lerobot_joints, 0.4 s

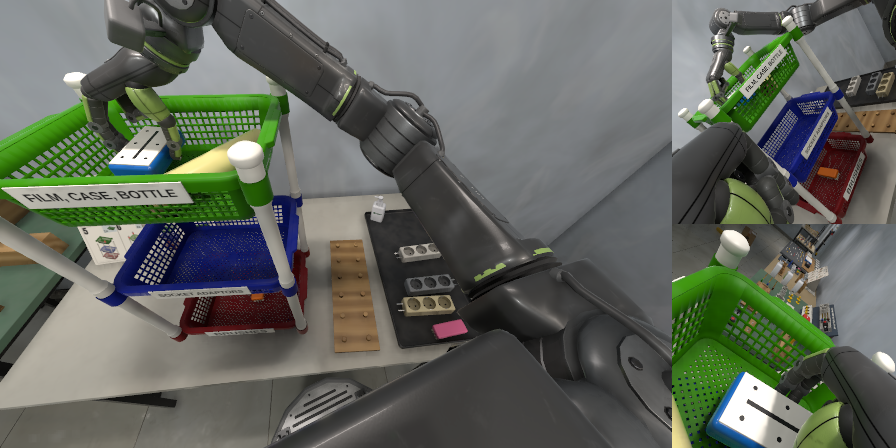R joints 96 6 -57 72 89 -76 -3, 499 124 510, 4 18 -98, 32 93 19, 53, tips 15 8 125, 24 77 125, 7 77 125, -10 43 56, -22 42 51. L joints 112 114 -65 106 145 -102 -41, 199 423 499, 14 -27 -95, -48 82 -30, 0, tips 21 -44 80, 17 -48 124, 6 -44 74, -10 -40 66, -22 -39 59. Torso joints 462. Base. Head -22 48. Camera 96 -26 689, 62 -25 -74, -38 -93 0
{"right_j1.pos": 95.9, "right_j2.pos": 5.8, "right_j3.pos": -57.3, "right_j4.pos": 72.4, "right_j5.pos": 89.2, "right_j6.pos": -75.7, "right_j7.pos": -2.8, "right_grip.pos": 55, "right_thumb_x.pos": 15.1, "right_thumb_y.pos": 8.5, "right_thumb_z.pos": 124.5, "right_index_x.pos": 23.5, "right_index_y.pos": 76.6, "right_index_z.pos": 125.3, "right_middle_x.pos": 6.6, "right_middle_y.pos": 76.7, "right_middle_z.pos": 125.4, "right_ring_x.pos": -10.2, "right_ring_y.pos": 42.6, "right_ring_z.pos": 56.1, "right_little_x.pos": -22.0, "right_little_y.pos": 42.1, "right_little_z.pos": 50.8, "left_j1.pos": 111.6, "left_j2.pos": 114.1, "left_j3.pos": -65.1, "left_j4.pos": 106.2, "left_j5.pos": 144.9, "left_j6.pos": -101.7, "left_j7.pos": -41.5, "left_grip.pos": 0, "left_thumb_x.pos": 21.0, "left_thumb_y.pos": -43.9, "left_thumb_z.pos": 80.3, "left_index_x.pos": 17.2, "left_index_y.pos": -47.5, "left_index_z.pos": 124.4, "left_middle_x.pos": 6.0, "left_middle_y.pos": -43.6, "left_middle_z.pos": 74.5, "left_ring_x.pos": -10.4, "left_ring_y.pos": -40.2, "left_ring_z.pos": 66.4, "left_little_x.pos": -22.2, "left_little_y.pos": -38.6, "left_little_z.pos": 59.4, "t1.pos": 461.6, "forward.pos": 0.0, "left.pos": 0.0, "turn_left.pos": 0.0, "pan.pos": -22.0, "tilt.pos": 48.0}

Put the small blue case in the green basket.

{"right_j1.pos": 91.9, "right_j2.pos": 7.1, "right_j3.pos": -57.6, "right_j4.pos": 75.7, "right_j5.pos": 88.3, "right_j6.pos": -72.9, "right_j7.pos": -4.1, "right_grip.pos": 40, "right_thumb_x.pos": 16.1, "right_thumb_y.pos": 25.9, "right_thumb_z.pos": 123.2, "right_index_x.pos": 22.7, "right_index_y.pos": 69.0, "right_index_z.pos": 124.3, "right_middle_x.pos": 6.4, "right_middle_y.pos": 67.5, "right_middle_z.pos": 123.3, "right_ring_x.pos": -10.3, "right_ring_y.pos": 42.7, "right_ring_z.pos": 56.1, "right_little_x.pos": -21.5, "right_little_y.pos": 41.6, "right_little_z.pos": 51.3, "left_j1.pos": 111.7, "left_j2.pos": 114.9, "left_j3.pos": -66.0, "left_j4.pos": 106.6, "left_j5.pos": 144.7, "left_j6.pos": -101.4, "left_j7.pos": -42.4, "left_grip.pos": 0, "left_thumb_x.pos": 21.5, "left_thumb_y.pos": -44.8, "left_thumb_z.pos": 80.6, "left_index_x.pos": 17.1, "left_index_y.pos": -47.7, "left_index_z.pos": 124.6, "left_middle_x.pos": 6.0, "left_middle_y.pos": -43.6, "left_middle_z.pos": 74.4, "left_ring_x.pos": -10.4, "left_ring_y.pos": -40.2, "left_ring_z.pos": 66.3, "left_little_x.pos": -22.1, "left_little_y.pos": -38.4, "left_little_z.pos": 59.8, "t1.pos": 466.7, "forward.pos": 0.0, "left.pos": 0.0, "turn_left.pos": 0.0, "pan.pos": -22.0, "tilt.pos": 48.0}
